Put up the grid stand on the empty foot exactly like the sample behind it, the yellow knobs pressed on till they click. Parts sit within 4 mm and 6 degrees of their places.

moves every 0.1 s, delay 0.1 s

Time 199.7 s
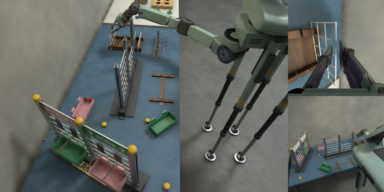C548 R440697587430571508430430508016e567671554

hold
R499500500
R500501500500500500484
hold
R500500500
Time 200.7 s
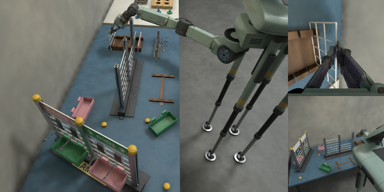C548 R438698587430571508430430508005e565671553

R500473499
R502463496
R504458492501500500500
R506456486
R508454479e507482504
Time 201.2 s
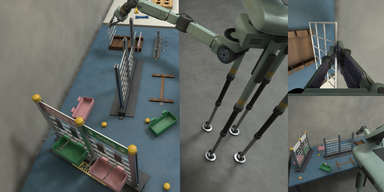C548 R439681585430571508430429508004e565664553

R509456473e507486503
R510458471e508482503
R511458469501500500500e506481502
R511458468e505480500
R511459466501499500500
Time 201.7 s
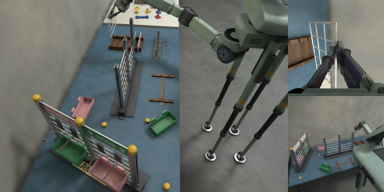C548 R445655568430570509430429507004e569652554

R511460468
R511460468501499499500
R511459466
R511460466501499500500
R511461466501498500500
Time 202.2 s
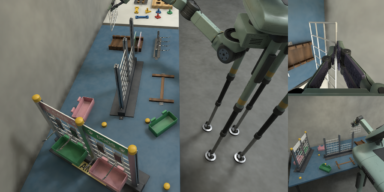C548 R451634550430571510429429505004e570639551

R512461464502498500500
R512463464
R513465463501499500500
R515466462501499500500e496481486
R517470460502499500500e491490486
